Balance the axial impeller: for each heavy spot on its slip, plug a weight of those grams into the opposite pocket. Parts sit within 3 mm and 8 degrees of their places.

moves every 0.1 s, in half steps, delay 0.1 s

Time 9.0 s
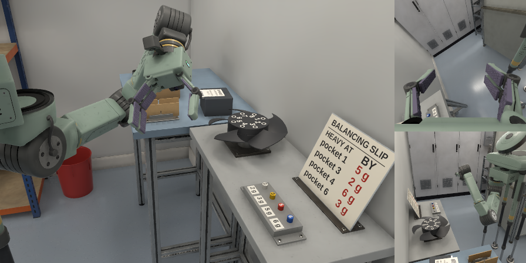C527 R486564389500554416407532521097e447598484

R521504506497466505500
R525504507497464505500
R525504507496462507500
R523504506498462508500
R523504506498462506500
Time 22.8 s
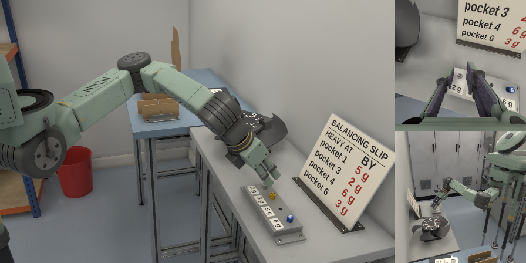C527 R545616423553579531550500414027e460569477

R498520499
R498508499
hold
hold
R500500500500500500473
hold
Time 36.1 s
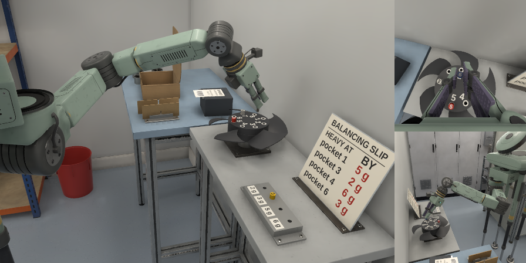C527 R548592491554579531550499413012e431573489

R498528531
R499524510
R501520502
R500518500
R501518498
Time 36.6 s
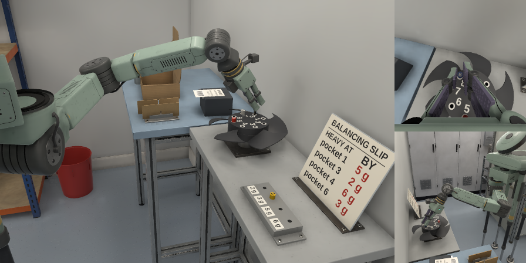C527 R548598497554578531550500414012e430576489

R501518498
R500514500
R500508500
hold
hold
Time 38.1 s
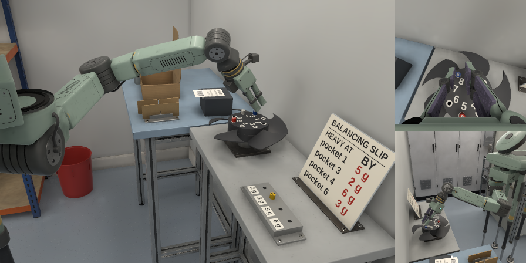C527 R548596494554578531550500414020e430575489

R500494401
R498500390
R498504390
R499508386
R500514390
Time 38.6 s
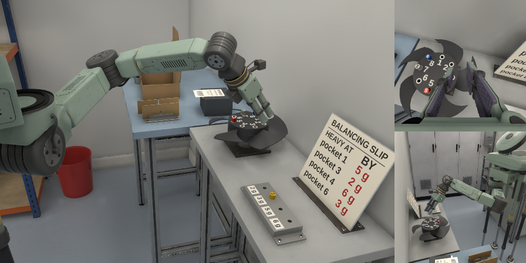C527 R548595464553579531550500414027e438569486

R499518388
R500522392
R500526390e562500475
R500532392
R499540394
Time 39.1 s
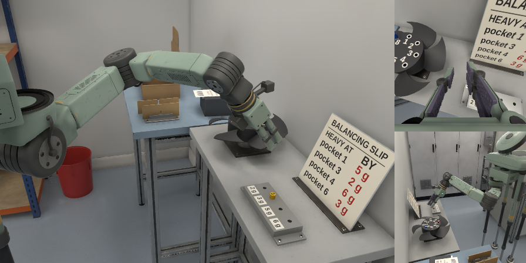C527 R548601437553579531550500414027e450567482

R499544404
R497548417
R499546434
R500538452
R500524475
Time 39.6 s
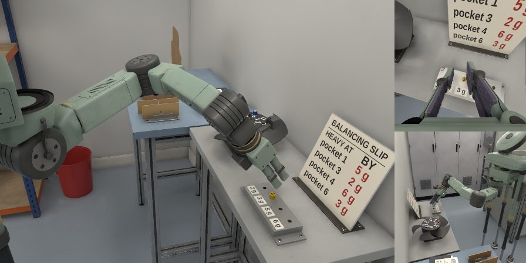C527 R547612415553579531550500414027e466569473

R499510489
hold
hold
hold
R502514501
R502528501
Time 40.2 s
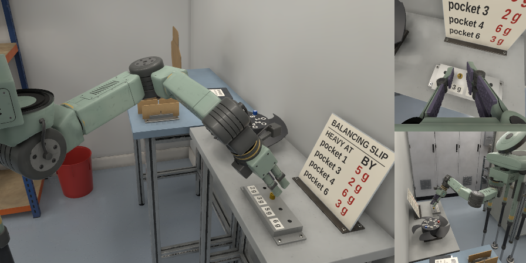C527 R547614412553579531550500414027e469570471

R500530500
R499520502
hold
R500502500
R500500500500500500473
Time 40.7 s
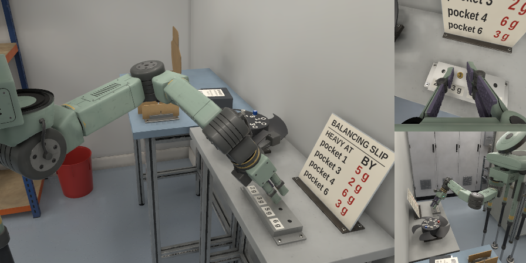C527 R547620413553579531550500414027e469573472

hold
hold
hold
hold
hold
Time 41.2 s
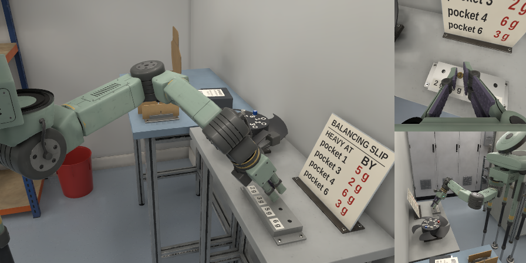C527 R547620413553579531550500414013e469573472

hold
hold
hold
hold
R498490499
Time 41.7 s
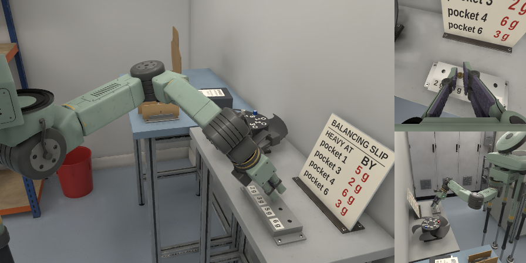C527 R547620413553579531550500414012e469573472

R498478499
R500462500
R502446507
R502430523
R503420542
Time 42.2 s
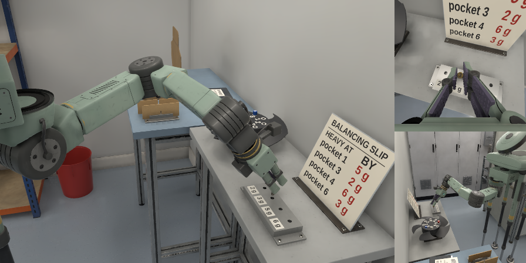C527 R547610414553579531550500414012e467567472

R505424566
R508436585
R507454597
R508468602
R509478606
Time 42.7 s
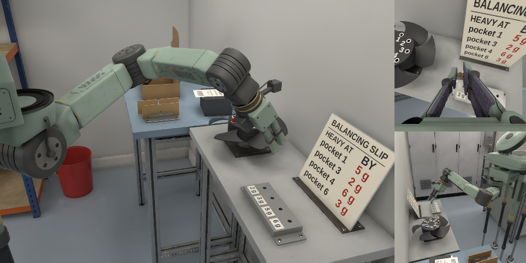C527 R549594431553579530550500413012e456564478

R508486608
R508494602
R507498591
R504502569
R502502546
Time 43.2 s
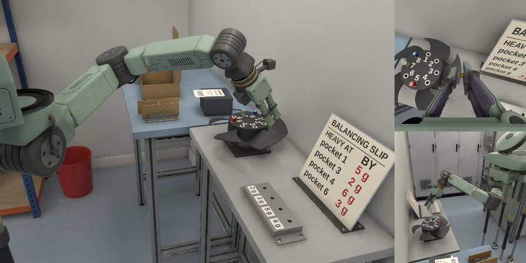C527 R551591459553579530550500413012e443567484

R503500521
R500500506
hold
hold
R501500511
R502500523
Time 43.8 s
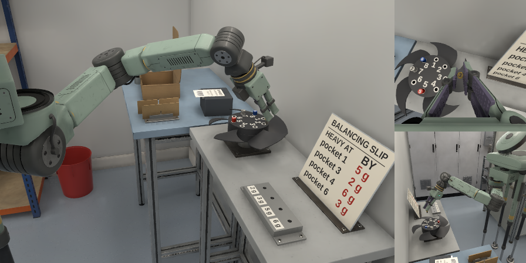C527 R551591465553579531550500414012e441568485

R504502538
R506504547
R505512551
R504518549
R504522532
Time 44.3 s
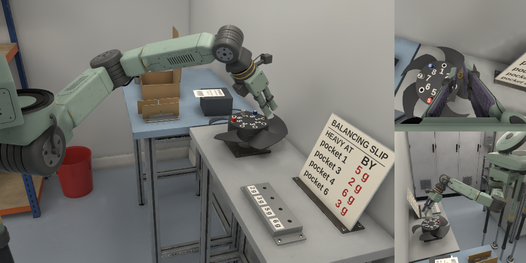C527 R552592475553579531550500414012e439570486

R502522515e495520505
R501522504e497518503
R499520502e499514502
R500518500
R501518498
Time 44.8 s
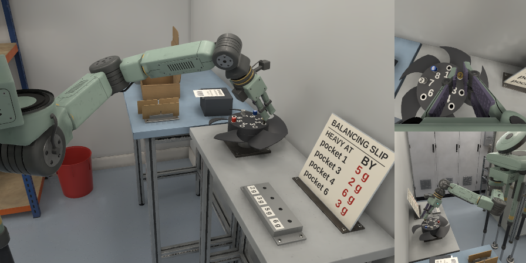C527 R553598480553579531550500414012e437574487

R500518500
R500514500
R500508500
hold
hold
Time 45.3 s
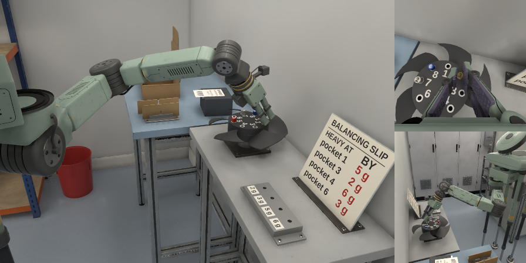C527 R553602480553579531550500414012e437576488

R500502500500500500510
R500502500500500500508
hold
hold
R500494500
R500484500
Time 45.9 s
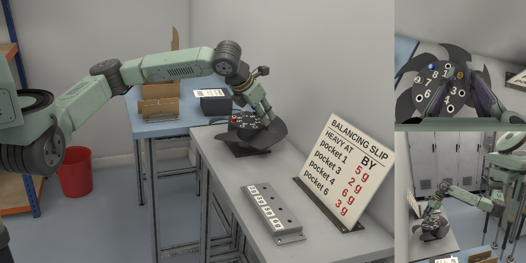C527 R553602480553579531550500414020e437576488

R498470499
R492458498
R476450496501500498540
R453444496501500498540
R434448493501500498540
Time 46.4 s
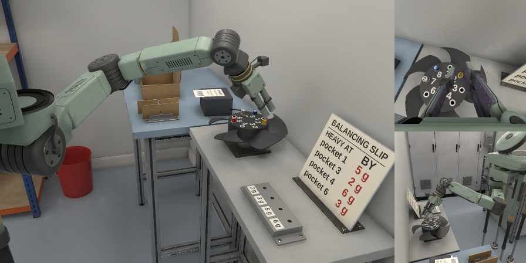C527 R551594479554578531550500414021e436572488

R422458490501500498540
R420470489502500499536
R424478490
R436486493500500500500
R454492494
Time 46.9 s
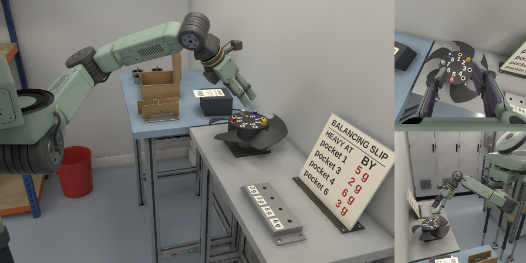C527 R529583476555577532550500413064e417569490

R474498497500500500500
R490500497
hold
hold
hold
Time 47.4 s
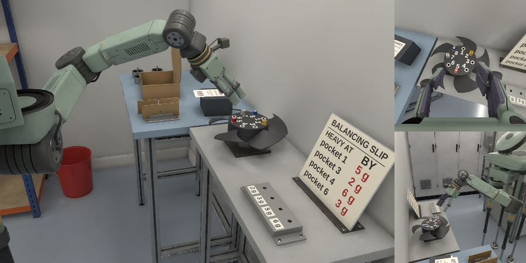C527 R524582476556576532550500413070e414569490

hold
hold
hold
hold
hold
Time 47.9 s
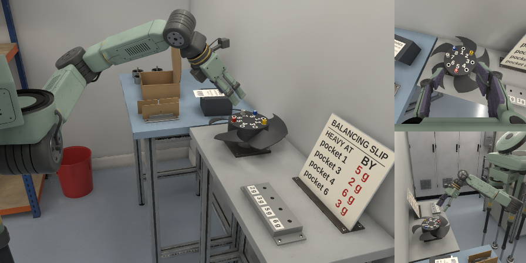C527 R524582476556577532550500413070e414569490

hold
hold
hold
hold
hold
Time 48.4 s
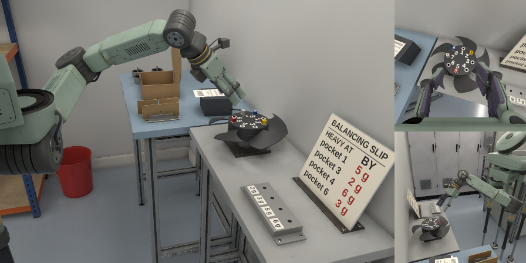C527 R524582476556577532550500413070e414569490

done
